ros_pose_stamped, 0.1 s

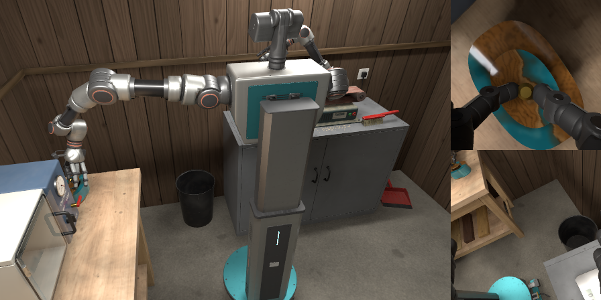R 552 -96 1360, 5 84 -54, 93 -23 -27, 126, tips 0 -75 145, 23 74 147, 0 74 147, -23 74 147. L 140 882 1000, -30 27 -92, 72 69 -3, 10, tips 0 15 144, 23 -78 145, 0 -13 146, -23 -78 145. Base. Camera -1003 383 1852, 82 -15 -56, -18 -98 0
right_pose: {position: {x: 0.5516, y: -0.0961, z: 1.3597}, orientation: {x: -0.730, y: -0.489, z: -0.290, w: 0.379}}
right_gripper: {position: 0.1261}
right_thumb: {thumb_x: 0.0000, thumb_y: -0.0753, thumb_z: 0.1451}
right_index: {index_x: 0.0230, index_y: 0.0736, index_z: 0.1467}
right_middle: {middle_x: 0.0000, middle_y: 0.0736, middle_z: 0.1467}
right_ring: {ring_x: -0.0230, ring_y: 0.0736, ring_z: 0.1467}
left_pose: {position: {x: 0.1405, y: 0.8823, z: 1.0004}, orientation: {x: -0.387, y: -0.899, z: -0.068, w: 0.194}}
left_gripper: {position: 0.0103}
left_thumb: {thumb_x: 0.0000, thumb_y: 0.0148, thumb_z: 0.1442}
left_index: {index_x: 0.0230, index_y: -0.0778, index_z: 0.1448}
left_middle: {middle_x: 0.0000, middle_y: -0.0131, middle_z: 0.1460}
left_ring: {ring_x: -0.0230, ring_y: -0.0777, ring_z: 0.1449}
base: {forward: 0.0000, left: 0.0000, turn_left: 0.000}

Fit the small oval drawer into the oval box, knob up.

right_pose: {position: {x: 0.5517, y: -0.0957, z: 1.3598}, orientation: {x: -0.730, y: -0.490, z: -0.290, w: 0.379}}
left_pose: {position: {x: 0.1407, y: 0.8833, z: 0.9864}, orientation: {x: -0.387, y: -0.899, z: -0.068, w: 0.195}}
left_gripper: {position: 0.0000}
left_thumb: {thumb_x: 0.0000, thumb_y: 0.0039, thumb_z: 0.1390}
left_index: {index_x: 0.0230, index_y: -0.0776, index_z: 0.1449}
left_middle: {middle_x: 0.0000, middle_y: 0.0051, middle_z: 0.1376}
left_ring: {ring_x: -0.0230, ring_y: -0.0775, ring_z: 0.1449}
base: {forward: 0.0001, left: 0.0000, turn_left: 0.000}
